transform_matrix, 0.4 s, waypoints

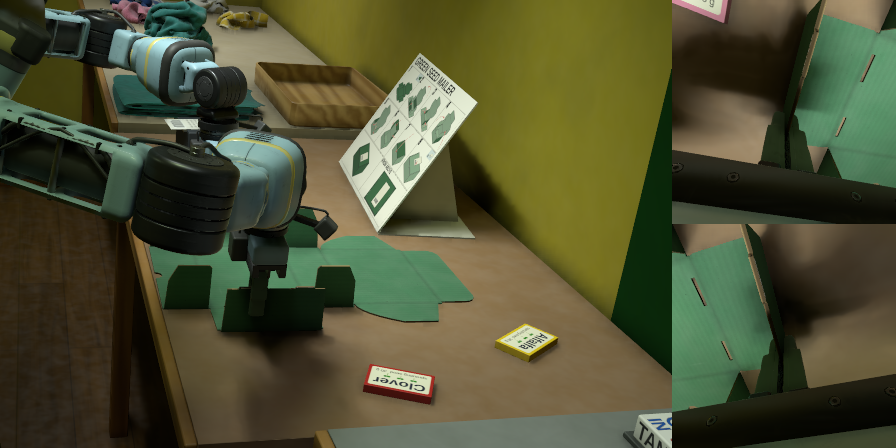R 490 -171 48, 0 7 -100, -2 -100 -7, 2. L 497 227 50, 1 -6 -100, -2 -100 6, 2. Base. Camera 185 -1386 660, 30 89 -36, 95 -27 12
right matrix: 1.000 -0.017 0.001 0.490 -0.017 -0.998 0.067 -0.171 -0.001 -0.067 -0.998 0.048; gripper: 0.002
left matrix: 1.000 -0.016 0.014 0.497 -0.015 -0.998 -0.059 0.227 0.015 0.059 -0.998 0.050; gripper: 0.002
base: 0.000 0.000 0.000

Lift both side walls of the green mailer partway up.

right matrix: 1.000 0.004 -0.002 0.490 0.004 -0.985 -0.175 -0.180 -0.002 0.175 -0.985 0.057; gripper: 0.000
left matrix: 1.000 0.003 0.010 0.488 0.001 -0.985 0.171 0.197 0.011 -0.171 -0.985 0.059; gripper: 0.000
